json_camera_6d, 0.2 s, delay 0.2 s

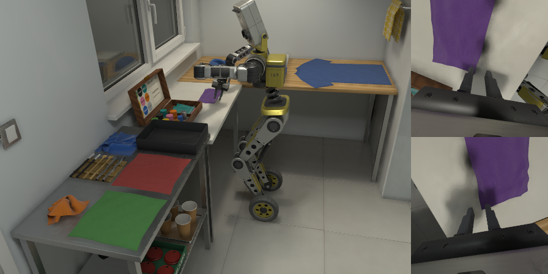R 146 -382 2622, -19 83 53, -95 -30 13, 26. L 83 -269 2422, -20 83 52, 94 30 -12, 26. Base. Camera 959, -5 -88 -48
{"right": {"position": [0.146, -0.382, 2.622], "rotation": [-0.262, 0.472, -0.842, -0.945, -0.302, 0.125], "gripper": 0.026}, "left": {"position": [0.083, -0.269, 2.422], "rotation": [0.260, -0.470, 0.843, 0.945, 0.304, -0.122], "gripper": 0.026}, "base": [0.000, 0.000, 0.000]}

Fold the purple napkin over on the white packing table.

{"right": {"position": [0.139, -0.413, 2.607], "rotation": [-0.262, 0.476, -0.839, -0.961, -0.213, 0.179], "gripper": 0.029}, "left": {"position": [0.077, -0.300, 2.406], "rotation": [0.260, -0.468, 0.845, 0.960, 0.215, -0.177], "gripper": 0.029}, "base": [0.000, 0.000, 0.000]}
